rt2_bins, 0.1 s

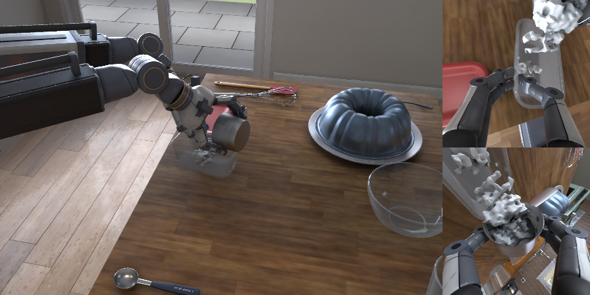R 633 326 122, 58 38 -72, 27 74 62, 71, tips 0 -47 146, 12 41 146, -12 41 146. L 538 393 51, 58 -30 -76, -23 -95 20, 0, tips 0 9 145, 12 -8 146, -12 -7 146. Camera 794 -477 686, -18 78 -60, 98 22 -1

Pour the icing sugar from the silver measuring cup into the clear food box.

0 127 129 128 126 122 130 141 128 128 128 128 128 128 128 128 128 128 128 128 128 128 128 255 128 128 128 128 128 128 128 128 128
